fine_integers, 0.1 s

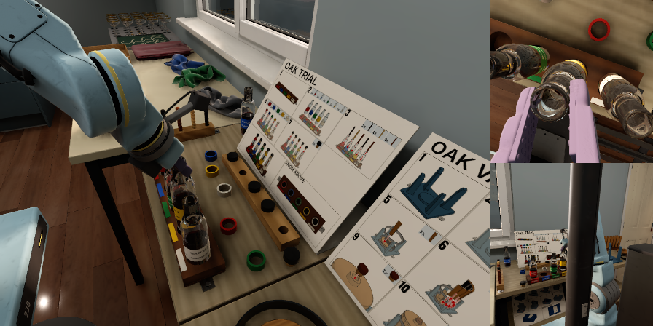R 515 -68 191, 43 25 -87, 51 -86 0, 25. Base. Camera 460 -444 477, 33 73 -60, 91 -41 1
51517,-6848,19058,-28055,-7747,-7496,2535,0,0,0

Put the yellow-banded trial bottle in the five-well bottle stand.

51569,-6898,19131,-28046,-7738,-7490,0,2,-24,0
